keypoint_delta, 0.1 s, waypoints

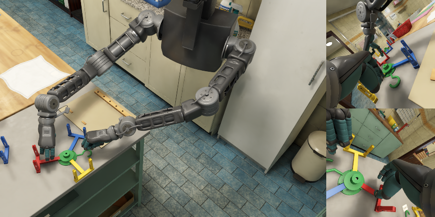R -405 1076 743, -19 98 -6, 24 -1 -97, 37, tips 15 21 124, 24 73 125, 7 72 125, -10 40 66. L -250 1090 783, -42 89 -17, 88 45 15, 0, tips 21 -44 80, 17 -48 124, 6 -44 75, -10 -40 67. Base. Camera 1149, 6 72 70, 100 -8 0

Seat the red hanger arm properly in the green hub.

R500493500497500514503500486t500487500i500513500m500513500r500500499 L499492500506502501498498499t500500500i500500500m500500501r500500500 B500500500
